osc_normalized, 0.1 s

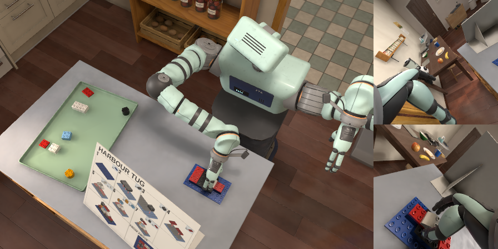R 514 42 53, 0 0 -100, 100 -2 0, 44, tips 12 11 105, 18 67 106, 4 67 105. L 369 331 336, 0 0 -100, -97 -26 0, 81, tips 13 10 103, 18 -89 104, 3 -90 105. Base. Camera 945 186 1199, -44 -26 -86, -51 86 0

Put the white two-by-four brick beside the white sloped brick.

[0.001, -0.011, 0.048, 0.000, 0.000, 0.000, -0.79, 0.000, -0.019, 0.000, 0.000, 0.022, 0.001, 0.000, 0.017, -0.005, 0.000, 0.000, 0.000, 0.000, 0.000, 0.000, -1.00, 0.000, 0.000, 0.000, 0.000, 0.000, 0.000, 0.000, 0.000, 0.000, 0.000, 0.000, 0.000]
